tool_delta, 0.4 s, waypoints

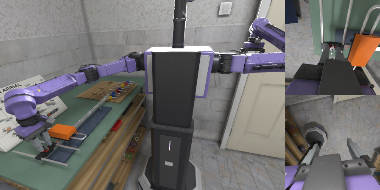R 685 249 896, 0 100 0, 96 0 -28, 94. L -432 419 408, 0 100 1, 37 0 93, 24. Base. Camera 1315, -2 45 89, 100 5 0

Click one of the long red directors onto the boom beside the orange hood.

R500500500 L508514476500500500508 B500500500
